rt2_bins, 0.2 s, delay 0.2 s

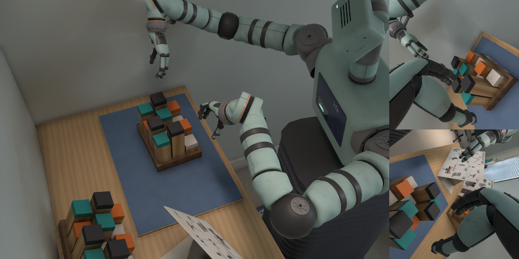R 576 -288 307, 35 9 -93, -25 97 0, 62, tips 13 2 105, 18 77 105, 3 77 105. L 453 -42 275, 33 -4 -94, -22 97 -12, 62, tips 12 -2 105, 18 -77 106, 3 -77 106. Base. Camera 641 716 1144, -12 -65 -75, -98 18 1

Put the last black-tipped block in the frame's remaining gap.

1 128 128 128 128 128 128 59 128 128 128 128 128 128 128 128 128 128 128 128 128 128 128 58 128 128 128 128 128 128 128 128 128 128 128 128
